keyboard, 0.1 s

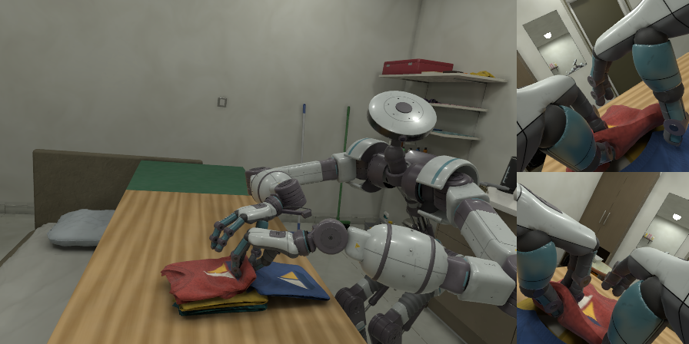R -15 444 913, -34 87 -34, -74 -48 -47, 110, tips 23 -12 151, 30 118 154, 5 119 154. L 8 460 852, -47 87 11, 88 48 -2, 0, tips 24 -44 154, 29 -67 156, 3 -61 155. Base. Camera 551, 3 22 97, 99 -11 0

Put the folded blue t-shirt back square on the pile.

R> d1 r1 w1 x2
